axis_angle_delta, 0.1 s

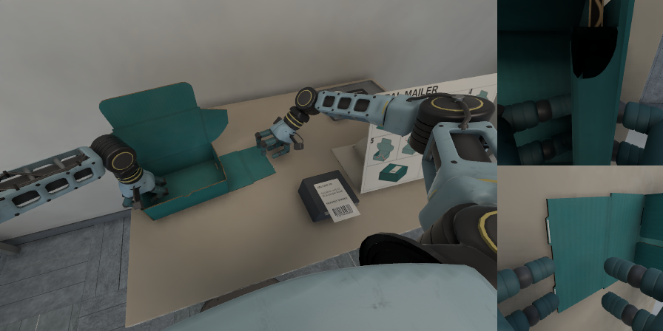R 505 -224 32, -4 62 -79, -5 78 62, 39, tips 18 -28 112, 19 27 112, -19 27 112, -19 -27 112. L 478 167 5, 0 4 -100, -6 100 4, 3, tips 19 10 107, 19 -10 108, -19 -9 108, -19 10 107. Base. Head -20 54. Camera 119 -26 566, 55 -20 -81, -34 -94 0

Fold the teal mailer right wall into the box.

right position: 0.1 -0.1 -0.6; rotation: -0.89 0.19 -0.41 0.3; gripper: 3.9; thumb: 0.0 0.0 0.0; index: 0.0 0.1 0.0; middle: 0.0 0.1 0.0; ring: 0.0 0.0 0.0
left position: 0.0 0.0 -0.8; rotation: -0.48 0.88 -0.06 0.4; gripper: 0.0; thumb: 0.0 -0.8 -0.5; index: 0.0 1.2 -1.0; middle: 0.0 1.2 -1.0; ring: 0.0 -1.3 -1.0
base: 0.0 0.0 0.0
